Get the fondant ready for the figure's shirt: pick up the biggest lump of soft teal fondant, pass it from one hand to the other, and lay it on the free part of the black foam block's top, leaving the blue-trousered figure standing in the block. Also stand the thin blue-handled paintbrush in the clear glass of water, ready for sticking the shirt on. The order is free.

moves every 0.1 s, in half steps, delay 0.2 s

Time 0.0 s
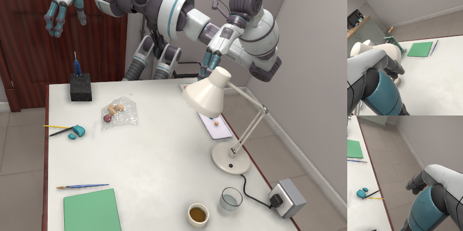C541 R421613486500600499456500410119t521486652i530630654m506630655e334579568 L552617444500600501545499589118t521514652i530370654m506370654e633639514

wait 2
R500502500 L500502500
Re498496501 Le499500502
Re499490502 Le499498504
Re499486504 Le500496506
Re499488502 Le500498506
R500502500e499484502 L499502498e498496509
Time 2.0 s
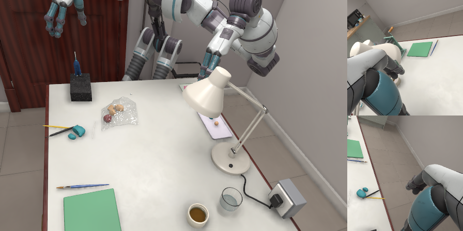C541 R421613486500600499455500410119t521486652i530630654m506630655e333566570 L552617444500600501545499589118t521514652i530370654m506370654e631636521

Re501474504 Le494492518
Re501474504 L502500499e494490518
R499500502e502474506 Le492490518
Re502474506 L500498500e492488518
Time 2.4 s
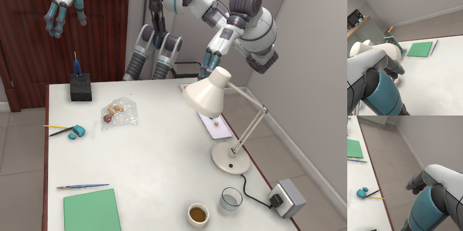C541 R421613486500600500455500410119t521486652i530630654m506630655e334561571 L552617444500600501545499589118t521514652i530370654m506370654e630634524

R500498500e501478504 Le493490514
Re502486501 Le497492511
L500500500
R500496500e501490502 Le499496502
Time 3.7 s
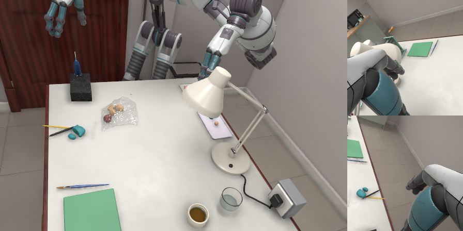C541 R421613486500600500455500410119t521486652i530630654m506630655e334554572 L552617444500600501545499589118t521514652i529370654m506374654e629631529

R500500500 Lm503536448
Lm502511469
hold
Lm500501496
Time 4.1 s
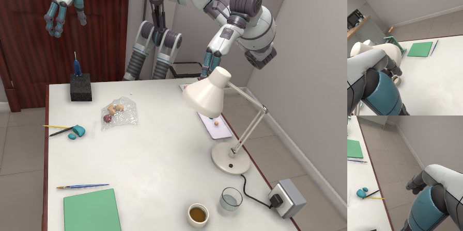C541 R421613486500600499455500410119t521486652i530630654m506630655e334554572 L552617444500600500545499589085t521514652i522371653m508444600e629631529

hold
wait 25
R499500498 Li500503501
R502506491500498500500 Lt500496501i500511502
R506516482498494501500 Lt500493502i500514502
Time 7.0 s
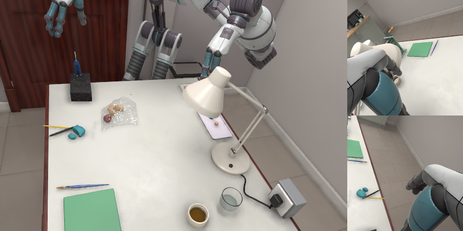C541 R421613486500600499455500410119t521486652i530630654m506630655e334554572 L552617444500600500545500589085t521514652i522371653m508446593e629631529

R512532466496490501500 Lt500491501i500513501
R516546450496486499500 Lt500490500i500511500
R520560435494480500500 Lt500489500i500510500
R524566426491478498500 Lt500490500i500511495
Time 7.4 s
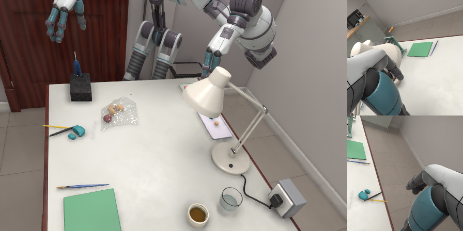C541 R423617481500600498460498408119t521486652i530630654m506630655e335556570 L552617444500600500545500589068t522505654i522386655m508446593e629631529

R526572423491476498500 Lt500490500i501511489
R526572423491476498500e520546464 Lt500491499i502510485
R526572423491476498500 Lt500490494i502508486
R525570421489476499500 Lt501489486i502508491
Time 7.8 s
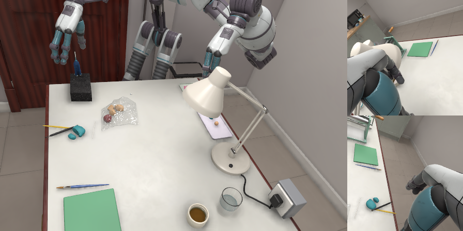C541 R427631466501600494475495403119t521486652i530630654m506630655e338565562 L552617444500600500545499589047t522492653i522402646m508446593e629631529

R525572421491478498500 Lt502489482i502509496
R527568419493480498500 Lt501491486i501510499
R526564415498482499500 Lt501492493i501505500
R527560412500484500500 Lt500491498i500505501
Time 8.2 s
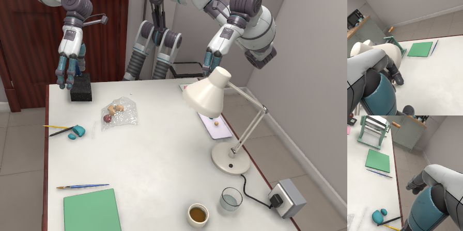C541 R433645449503599490491490401119t521486652i530630654m506630654e343574554 L552617444500600500545499589027t524478637i525414635m508446593e629631529

R528558408502486501500 Lt500492499i500504500
R530556408505486503500 Lt500494500
R530556408507486502500 Lt500498500
R529554406505488503500 Lt500498500
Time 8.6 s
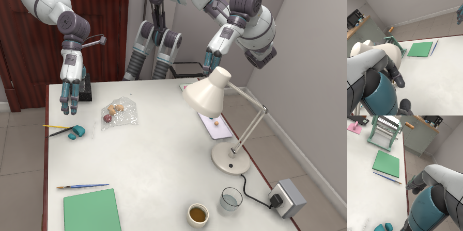C541 R438657431503600493502493400119t521486652i530630654m506630654e353581542 L552617444500600500545499589014t524468633i526420635m508446593e629631529

R527554406505488503500 Lt500497500
R528554408505488503500 Lt500501500i500501500
R528554408505488503500 Lt501498499i501504499m500500499
R528554410505488503500 Lt500499500i500500501m500499500
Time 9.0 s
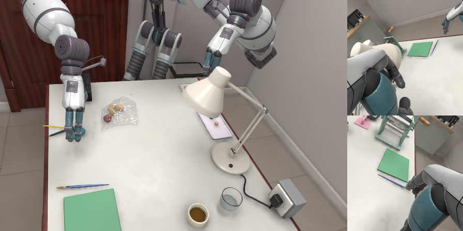C541 R444669412501600499512499401119t521486652i530630654m506630654e369586529 L552617444500600500545499589010t524464634i526421635m508446593e629631529

R525556421505490503500 Lt500498499i500501499m500499500
R520554433502492501500 Lt500498500i499498500m500500501
R514550451e577552478 Lt500499500i500499500
R508544467e555552488
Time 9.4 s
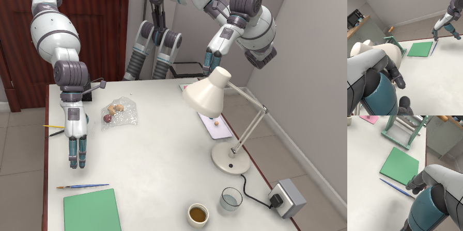C541 R450680395500600505520505402119t521486652i530630654m506630654e390595518 L552617444500600501545499589008t524463633i526423635m508445592e629631529

R504534483499500502500e536538495
R499522490
R500508494
hold
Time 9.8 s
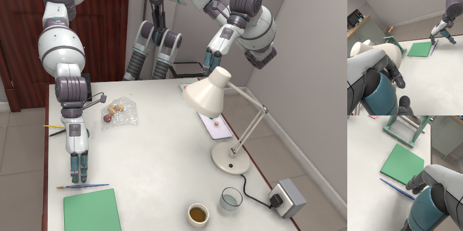C541 R451689389499600505522505402119t521486652i530630654m506630654e403605515 L552617444500600500545499589008t524463633i526422635m508446593e629631529

hold
hold
R500502500
R501506498
R503508495
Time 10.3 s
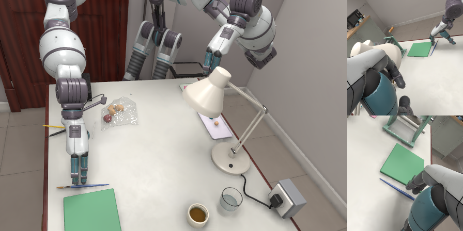C541 R451689389499600504521505402119t521486652i530630654m506630654e404605514 L552617444500600500545500589008t524463633i526422635m508446593e629631529

R502508493
R502508493
R503508495
R503508495
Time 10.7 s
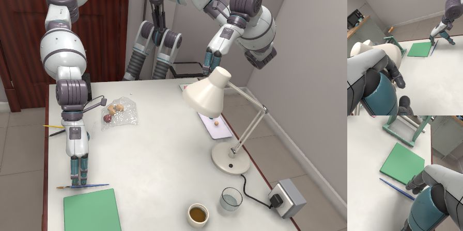C541 R451690388499600504521505402119t521486652i530630654m506630654e406606514 L552617444500600500545500589008t524463633i526422635m508446593e629631529

R502508493
R502508493
R502508493
R503508495498500501500
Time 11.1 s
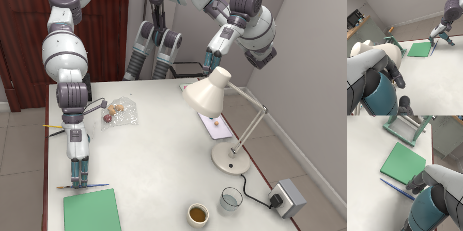C541 R452692387499600505521505402119t521486652i530630654m506630654e409608514 L552617444500600500545500589008t524463633i526422635m508446593e629631529

R501508496
R499508498
R499508498
R501510498
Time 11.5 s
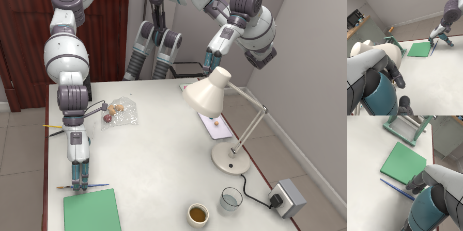C541 R452694386499600504521504402119t521486652i530630654m506630654e412609513 L552617444500600500545500589008t524463633i526422635m508446593e629631529

R501510498
R501510498
R501508498
R500500500
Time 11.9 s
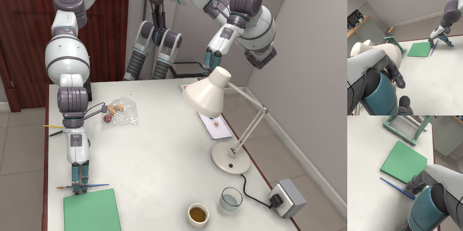C541 R452696385499600504521504402119t521486652i530630654m506630654e414610513 L552617444500600500545500589008t524463633i526422635m508446593e629631529

hold
hold
hold
hold
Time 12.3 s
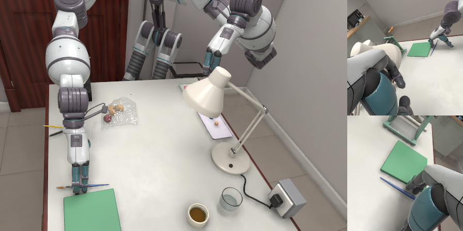C541 R452696385499600503521504402119t521486652i530630654m506630654e414610513 L552617444500600500545500589008t524463633i526422635m508446593e629631529

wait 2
R501500502
R500502506 L498500501
R497502511 L495500503
R496502517 L481500513
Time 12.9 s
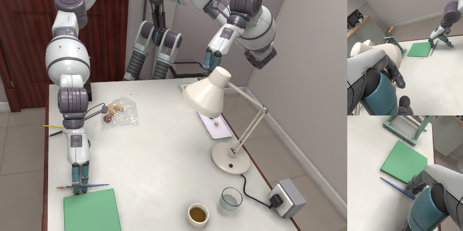C541 R453696385499600504521504402119t521486652i530630654m506630654e414610513 L552617444500600500545500589008t524463633i526422635m508446593e629631529

R493502522 L464502520
R494502524 L445508520499500502500
R494502524e464506513 L435518513499500504500
R495502522m500498500 L433534497498500507500
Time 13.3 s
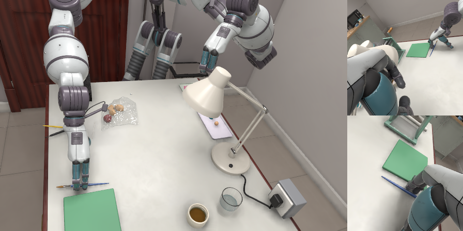C541 R452696388499600503521503402119t521486652i530630654m506631654e408609515 L548617446500600500545500589008t524463633i526422635m508446593e629631529

R495502520 L437544479496500509500
R498500515 L436550469495500514500
R497496511m500499501 L438552467493500514500
R499486504 L437554465493500514500
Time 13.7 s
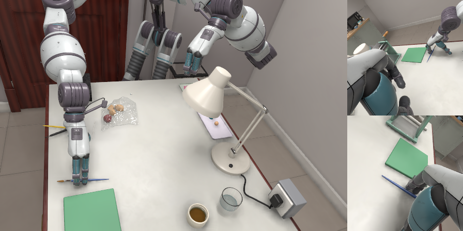C541 R451696393499600503521503402119t521486652i530630654m506630654e401610517 L535623446497600499545503589008t524463633i526422635m508446593e627630526

R499472498 L437552465493498512500e465546491
R501458498m500501500 L440550466493498512500
R500454500 L445546471493500512500
R499462504 L457536478494500510500
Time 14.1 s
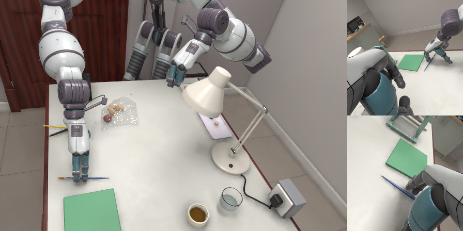C541 R451693394499600504521504402119t521486652i530630654m506629655e398608517 L521633439488599495544509589008t524463633i526422635m508446593e622636523

R499474504 L471524485498500507500
R499486502
L495504497499500502500
L500502500
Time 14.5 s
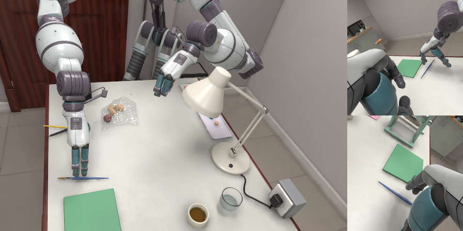C541 R450686395499600503521504402119t521486652i530630654m506630655e395604517 L512641435482598493543515589008t524463633i526422635m508446593e616644522

hold
hold
hold
Rm500499500
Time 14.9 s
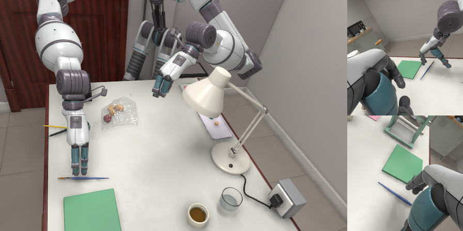C541 R450685395499600504521504402119t521486652i530630654m506630655e395603518 L511641434481598492543516589008t524463633i526422635m508446593e615644522

Ri497500500m500479498
Ri494500500m500445483
Ri493500499m502432455
Ri495500499m503453447
Rm502480463
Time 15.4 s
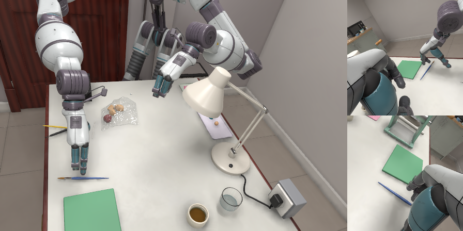C541 R450685395499600504521504402102t521486652i525629653m505588645e395603517 L511641434481598492543516589008t524463633i526422635m508446593e615644522

hold
Rm500498492
hold
hold
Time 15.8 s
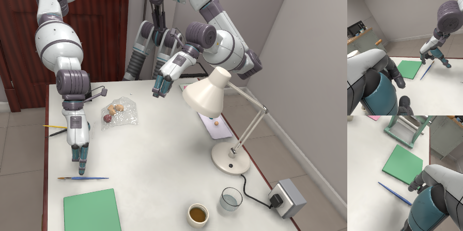C541 R450685395499600504521504402085t521486652i522629653m508555598e395603518 L511641434481598492543516589008t524463633i526422635m508446593e615644522

hold
hold
R499494502501504498500t500502501i499490502
R496486509501508498500t500505501i499487502
R490474517501516498500t500509501i500486501
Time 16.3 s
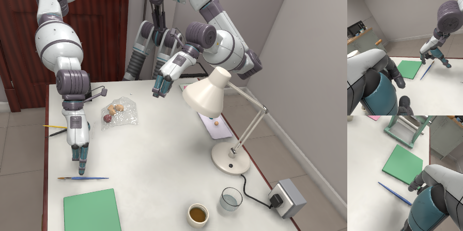C541 R450685395499600504521504402085t521486652i522629653m508554594e395603517 L511641434481598492543516589008t524463633i526422635m508446593e615644522

R486464526503522497500t500511501i500489500
R482452534505530497500t500511501i500490500
R481446540507534494500t500507499i500490500
R480444542507536494500t500504498i500489500 L495504495500498500500
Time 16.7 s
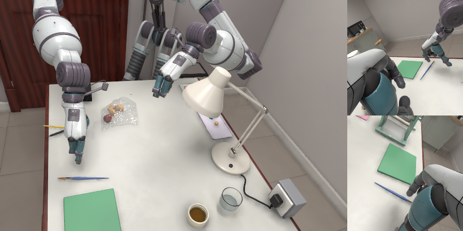C541 R449679399502600505509505401065t522498655i521611654m508554593e389600519 L511641434481598492543516589008t524463633i526422635m508446593e615644522

R478446543507536494500t500506499i500489500 L488512487498496501500
R477458547505536495500t500509500i501489500 L476524473498492501500
R474472552502534493500t499510500i500495500 L465534460497490503500
R470496561498532494500t500511500i500495500 L449544447495486503500
